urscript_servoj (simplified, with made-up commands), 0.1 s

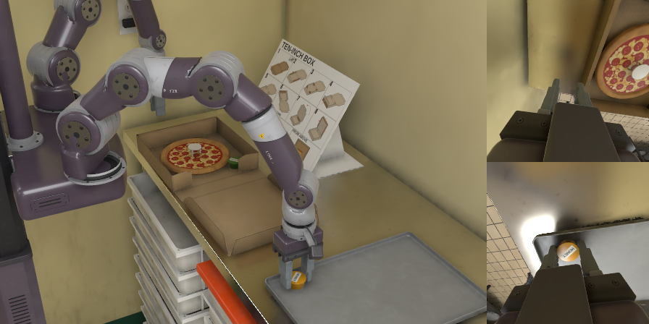R joints 39 46 28 76 0 30 -132, 403 -467 914, 0 0 -100, 100 5 0, 42. L joints 25 37 1 125 1 17 -22, 365 325 991, 0 -1 -100, 6 -100 1, 33. Torso joints 810. Base. Camera -143 -1357 1788, 37 79 -49, 90 -43 0
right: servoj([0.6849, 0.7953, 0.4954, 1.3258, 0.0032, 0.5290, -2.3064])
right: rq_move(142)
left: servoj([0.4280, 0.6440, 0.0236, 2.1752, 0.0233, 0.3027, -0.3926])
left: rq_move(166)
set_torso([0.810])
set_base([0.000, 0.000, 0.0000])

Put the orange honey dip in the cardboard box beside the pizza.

right: servoj([0.6857, 0.7818, 0.4989, 1.3367, 0.0068, 0.5206, -2.3103])
right: rq_move(158)
